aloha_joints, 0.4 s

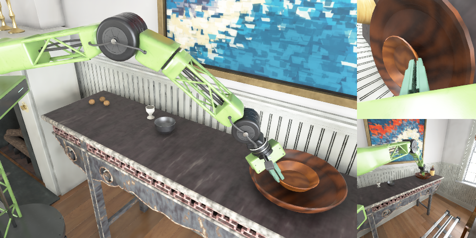R joints 17 73 56 0 16 63, 1203 -353 52, 54 -17 -82, -83 -22 -51, 4. Torso joints 816. Base. Camera 811 -1042 688, 6 87 -48, 100 -7 -1
[0.300, 1.282, 0.980, 0.008, 0.276, 1.092, 0.04, 0.816, 0.000, 0.000, 0.000]

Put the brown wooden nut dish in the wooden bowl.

[0.301, 1.305, 0.965, 0.020, 0.274, 1.071, 0.00, 0.816, 0.000, 0.000, 0.000]
